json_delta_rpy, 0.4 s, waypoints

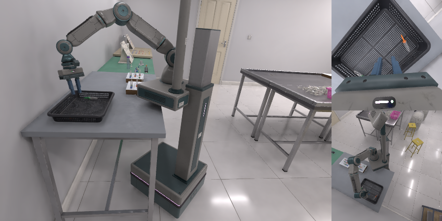R 321 521 115, -23 -1 -97, -4 100 0, 26. Base. Camera -587 969 465, 52 -74 -43, -80 -60 8

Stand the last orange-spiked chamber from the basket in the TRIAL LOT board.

{"arm": {"position": {"x": -28.0, "y": 77.7, "z": -25.8}, "rotation": {"roll": 0.0, "pitch": -3.5, "yaw": 23.8}}, "base": {"forward": 0.0, "left": 0.1, "turn_left": 0.0}}
